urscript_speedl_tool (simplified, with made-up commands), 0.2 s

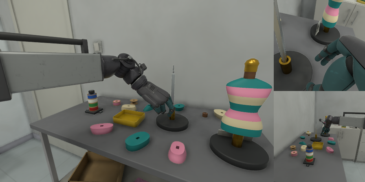R 94 201 460, 25 90 36, 77 4 -63, 47, tips 15 17 122, 24 79 123, 6 79 123, -9 31 78, -18 32 70. Base. Camera 1094, -1 25 97, 100 4 0

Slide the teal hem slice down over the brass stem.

speedl(in_tool([-0.206, -0.045, -0.056, -0.12, -0.01, 0.10]), a=5)
rq_move(72)
set_thumb([0.000, -0.034, 0.000])
set_index([0.000, 0.035, 0.000])
set_middle([0.000, 0.036, 0.000])
set_ring([0.000, 0.000, 0.000])
set_little([0.000, 0.000, 0.000])
set_base([0.000, 0.000, 0.00])
